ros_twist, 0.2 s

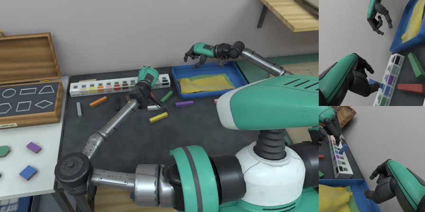R 724 29 904, 31 36 -88, 56 68 48, 17, tips 15 24 124, 15 69 126, 6 43 74, -10 40 66, -21 39 59. L 653 231 889, 72 8 -69, -58 62 -53, 14, tips 15 -26 125, 15 -68 125, 6 -43 74, -10 -41 66, -21 -39 60. Base. Camera -183 343 1593, 69 -13 -72, -18 -98 1

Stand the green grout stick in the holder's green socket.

right_twist: {linear: {x: 0.000, y: 0.000, z: 0.000}, angular: {x: 0.00, y: 0.00, z: 0.00}}
right_gripper: {position: 0.017}
right_thumb: {thumb_x: 0.000, thumb_y: 0.000, thumb_z: 0.000}
right_index: {index_x: 0.000, index_y: 0.000, index_z: 0.000}
right_middle: {middle_x: 0.000, middle_y: 0.000, middle_z: 0.000}
right_ring: {ring_x: 0.000, ring_y: 0.000, ring_z: 0.000}
right_little: {little_x: 0.000, little_y: 0.000, little_z: 0.000}
left_twist: {linear: {x: -0.021, y: -0.019, z: 0.009}, angular: {x: -0.45, y: 0.22, z: 0.42}}
left_gripper: {position: 0.014}
left_thumb: {thumb_x: 0.000, thumb_y: 0.000, thumb_z: 0.000}
left_index: {index_x: 0.000, index_y: 0.000, index_z: 0.000}
left_middle: {middle_x: 0.000, middle_y: 0.000, middle_z: 0.000}
left_ring: {ring_x: 0.000, ring_y: 0.000, ring_z: 0.000}
left_little: {little_x: 0.000, little_y: 0.000, little_z: 0.000}
cmd_vel: {linear: {x: 0.000, y: 0.000}, angular: {z: 0.00}}
